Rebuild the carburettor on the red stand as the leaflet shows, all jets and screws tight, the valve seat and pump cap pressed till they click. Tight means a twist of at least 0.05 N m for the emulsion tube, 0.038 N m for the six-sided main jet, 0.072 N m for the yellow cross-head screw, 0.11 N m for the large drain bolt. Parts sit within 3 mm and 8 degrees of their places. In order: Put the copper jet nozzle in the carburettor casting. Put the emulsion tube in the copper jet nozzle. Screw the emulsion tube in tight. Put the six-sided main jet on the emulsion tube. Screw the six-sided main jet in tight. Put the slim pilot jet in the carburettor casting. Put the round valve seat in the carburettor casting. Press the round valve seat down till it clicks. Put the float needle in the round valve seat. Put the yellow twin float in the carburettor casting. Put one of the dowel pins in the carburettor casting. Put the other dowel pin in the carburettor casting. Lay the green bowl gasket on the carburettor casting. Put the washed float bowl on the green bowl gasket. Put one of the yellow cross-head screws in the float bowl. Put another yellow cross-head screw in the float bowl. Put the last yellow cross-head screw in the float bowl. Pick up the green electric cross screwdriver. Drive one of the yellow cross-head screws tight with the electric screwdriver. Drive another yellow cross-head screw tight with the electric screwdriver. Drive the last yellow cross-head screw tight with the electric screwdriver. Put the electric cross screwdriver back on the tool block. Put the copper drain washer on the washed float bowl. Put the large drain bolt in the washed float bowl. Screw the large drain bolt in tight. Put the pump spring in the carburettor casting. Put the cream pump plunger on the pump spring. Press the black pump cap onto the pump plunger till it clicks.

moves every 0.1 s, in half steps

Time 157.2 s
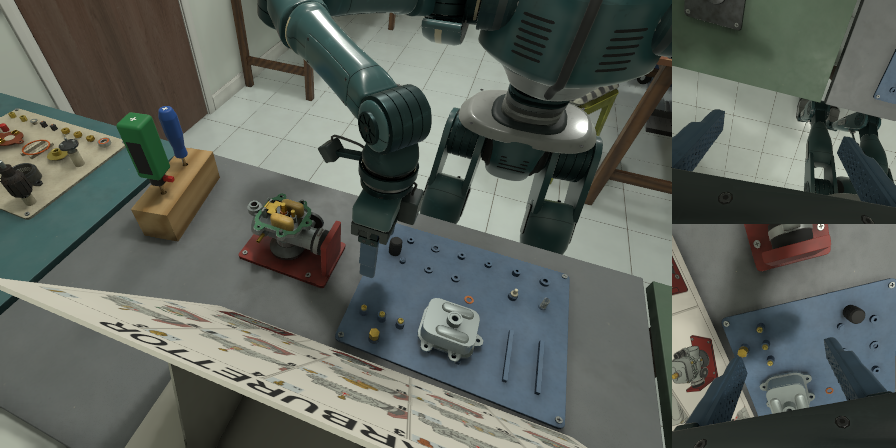C546 R516612343500600501541499591076e483547412 L660565329499600500407500537110e718541366

R587518437
R586518440
R582518444
R573522449
R552530462
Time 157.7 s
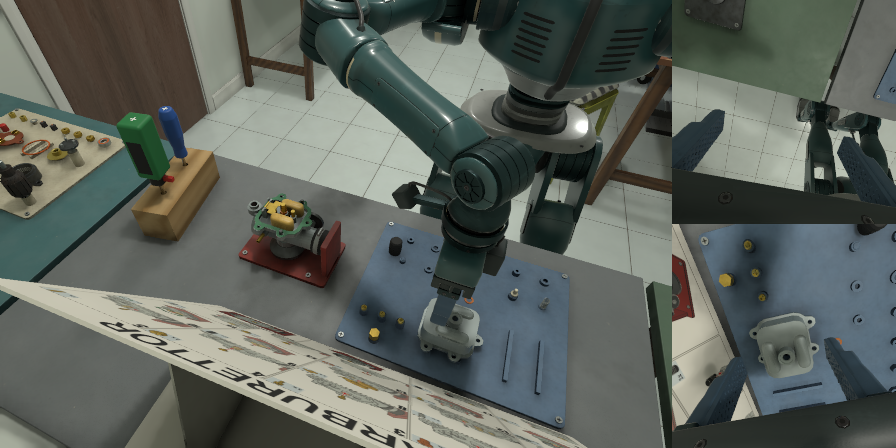C546 R538618328499600501540499592076e499550392 L660565329499600500407500537110e718541366

R531538477
R512536489
R505528497
R500514500
hold
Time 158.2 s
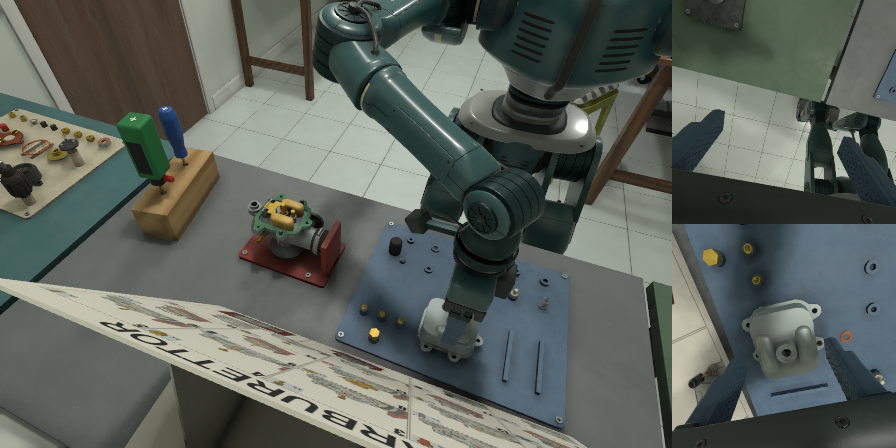C546 R541625326499600501540500592076e503555389 L660565329499600500407500537110e718541366

R498500501
hold
R500502500
R501514502
R501528502
R501532502
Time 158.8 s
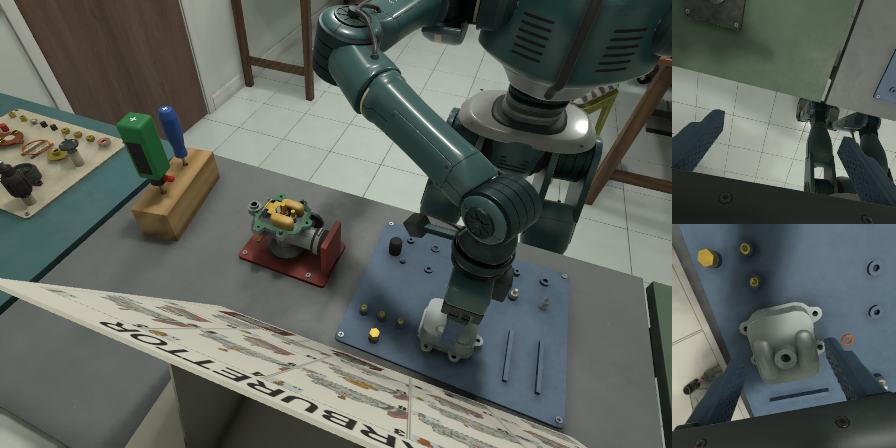C546 R541628327499600501540500592076e503556389 L660565329499600500407500537110e718541366

R501530502
R501524502
R500518500
R500510500
hold
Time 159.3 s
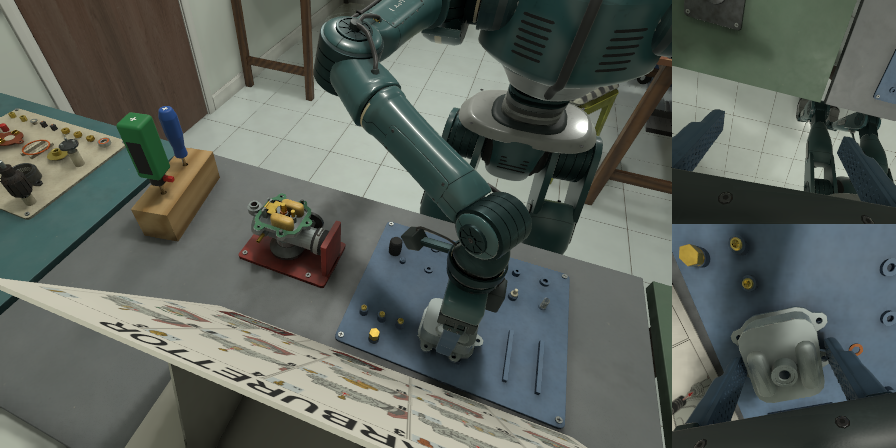C546 R541634327499600501540500592076e504559388 L660565329499600500407499537110e718541366

hold
R500500500500500500460
R500500500500500500460
R500500500500500500460
R500500500500500500460
